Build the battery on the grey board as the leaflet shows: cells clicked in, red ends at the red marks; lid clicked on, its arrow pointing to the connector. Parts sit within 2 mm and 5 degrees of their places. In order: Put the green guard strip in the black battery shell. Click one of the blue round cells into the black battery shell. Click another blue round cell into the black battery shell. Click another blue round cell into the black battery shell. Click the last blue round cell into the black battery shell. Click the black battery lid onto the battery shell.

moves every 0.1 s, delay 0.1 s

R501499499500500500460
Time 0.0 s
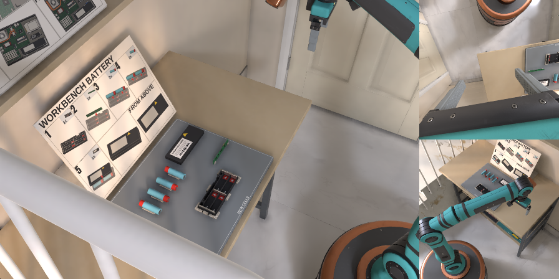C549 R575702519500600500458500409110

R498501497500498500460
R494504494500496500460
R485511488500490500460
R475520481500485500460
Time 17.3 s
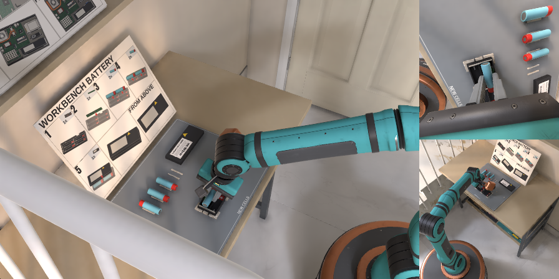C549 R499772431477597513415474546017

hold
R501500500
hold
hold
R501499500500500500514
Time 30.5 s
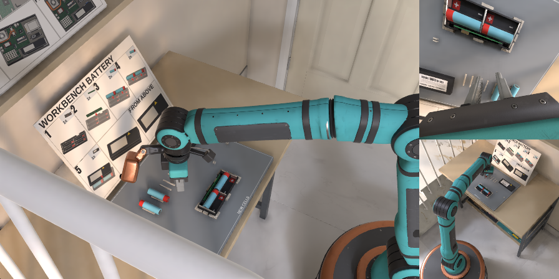C549 R475767438501600500498500400030

R464501491500537501500
R475502494500526501500
R488503497500514500500
R496504499
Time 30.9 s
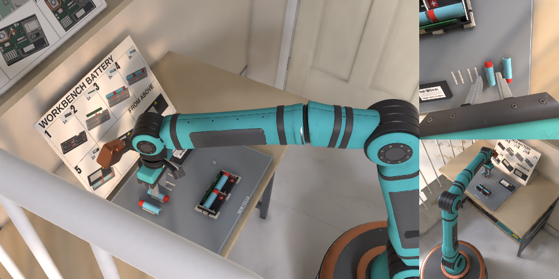C549 R462768434500600500454500411030

R500503500
R501501501
R501500501
hold
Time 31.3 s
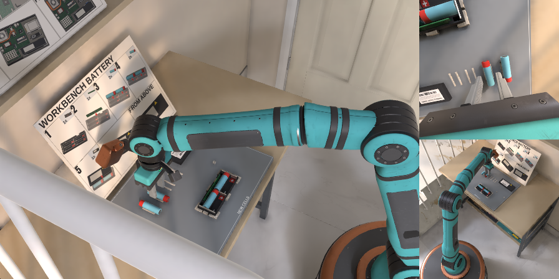C549 R461770434501600500452500412030

hold
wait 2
R501502500
R501505500500499501500
R501510500
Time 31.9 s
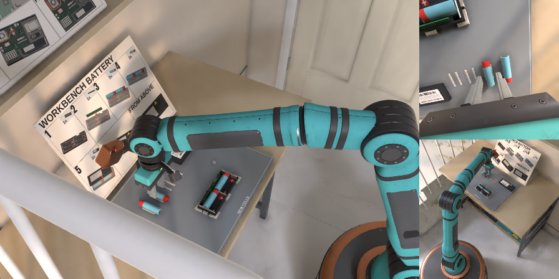C549 R461771434500600500452500412030

R502512501
R501511501
R501508501
R501504500
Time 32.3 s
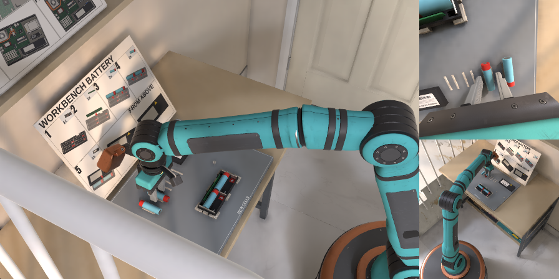C549 R461775434500600500453500412030

hold
hold
R501499501500500500470
hold
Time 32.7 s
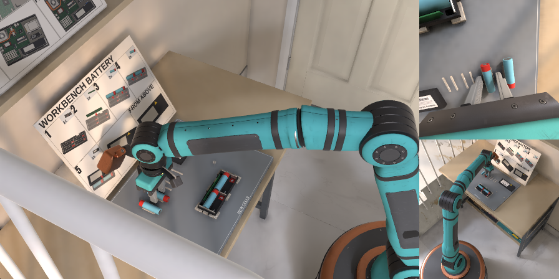C549 R461776434500600500453500412030

hold
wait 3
R501495499
R502490499500499500500
R506484499501495500500
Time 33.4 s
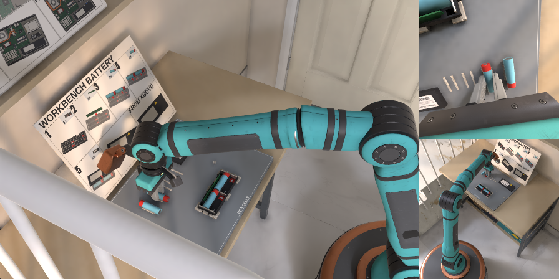C549 R461776435500600500453500412017

R512480499502489499500
R522480497504478499500
R532484495505467499500
R543490492507457499500
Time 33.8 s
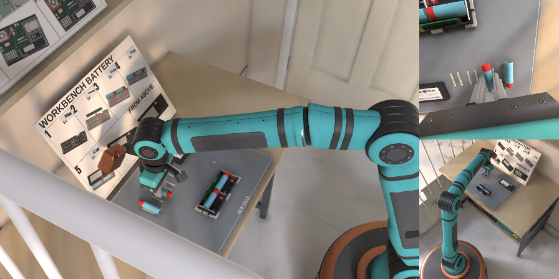C549 R465770434501600502465502406017

R549495491508450500500
R552498491509447501500
R552498492509446502500
R551498492508447504500
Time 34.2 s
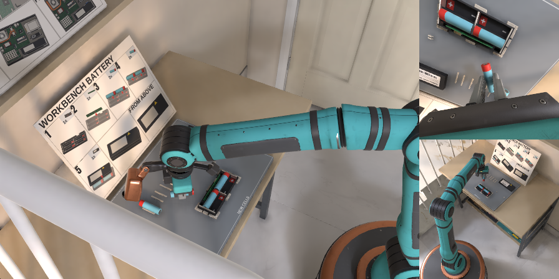C549 R481768431496599512524512404017

R549498493506449505500
R542500494505457505500
R533502495503467504500
R520505497502480502500
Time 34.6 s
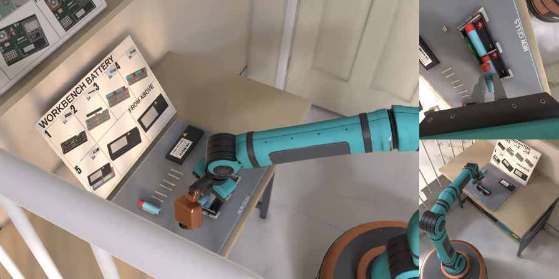C549 R499768428482597514575523439017

R510506499501490501500
R504506499500496500500
R502504499
hold
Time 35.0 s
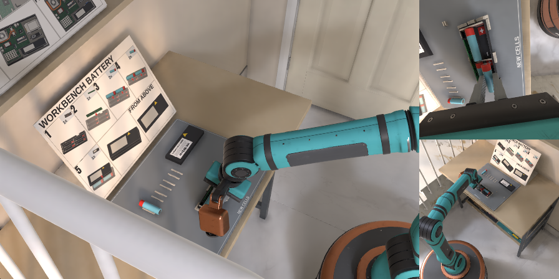C549 R503770427477597512585526454017

R501500500
hold
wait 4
R501501501
R501503501
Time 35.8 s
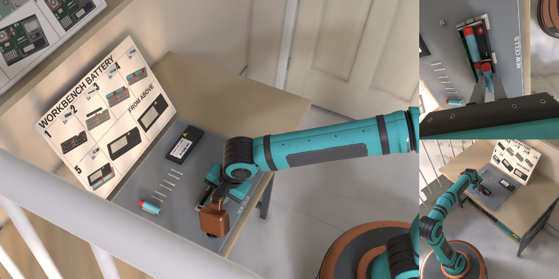C549 R504771427477597512585526454017

R501504501
R501504501
hold
hold
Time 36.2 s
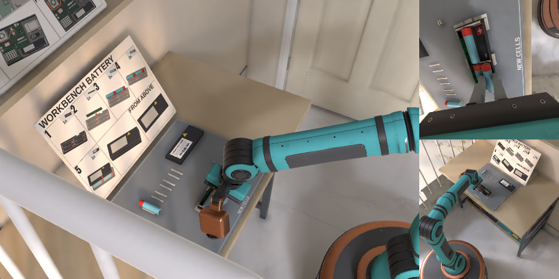C549 R504773427477597512585526454017

hold
R501499500500500500514
R501499500500500500505
hold
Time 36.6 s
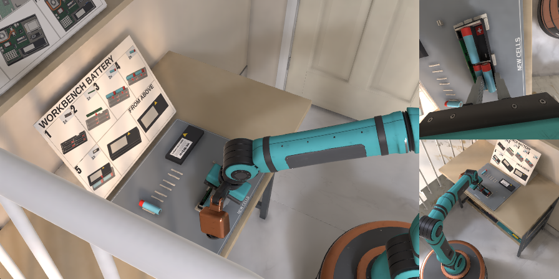C549 R504773428477597512585526454031

hold
R501498500
R501494500
R501490500499500498500
R501487500496500492500
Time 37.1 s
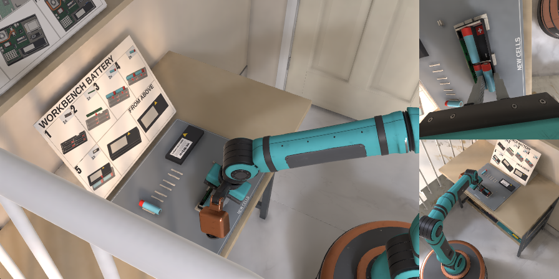C549 R504773427477597512585525454022

R501488500492500486478
R501493500491500483500
R501497500492500484500
R502502500495500490500
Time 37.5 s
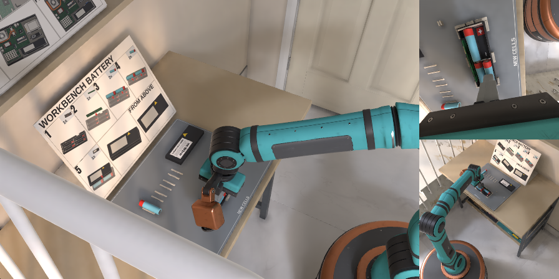C549 R504769427493600503588507453000

R502506500497500495500
R502509500
R501510500
R501509500
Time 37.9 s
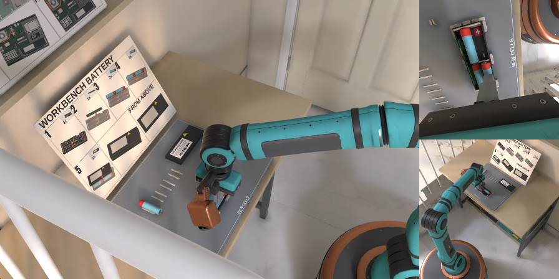C549 R504771427500600500588500453000

R501509500
hold
hold
R501501500
R500496499500501500500
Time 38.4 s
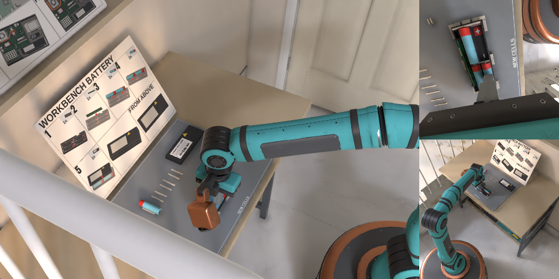C549 R504773427500600500588500453000

R494490499500507500500
R486484499500514500530
R473484498500526500500
R461489497500538500500
